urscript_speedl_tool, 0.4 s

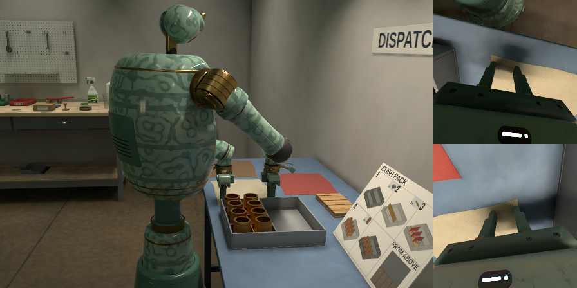R 241 621 1539, 0 100 0, 9 0 -100, 37. L 35 620 1512, 0 100 -1, -9 1 100, 38. Base. Camera 634, 0 24 97, 100 -1 0

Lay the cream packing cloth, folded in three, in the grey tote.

speedl(in_tool([0.000, 0.000, 0.002, 0.00, 0.00, 0.00]), a=5) # right
rq_move(170) # right
speedl(in_tool([0.002, -0.001, 0.002, 0.00, 0.00, 0.00]), a=5) # left
rq_move(174) # left
set_base([0.000, 0.000, 0.000])
